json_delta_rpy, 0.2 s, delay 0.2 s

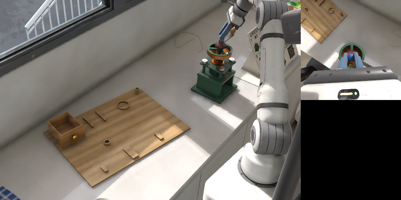R 560 -434 315, 33 29 -90, 65 -76 0, 21. Base. Camera -281 953 1233, 52 -57 -64, -73 -69 2

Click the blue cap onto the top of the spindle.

{"arm": {"position": {"x": 0.0, "y": 0.1, "z": 0.8}, "grip": 0.00}}
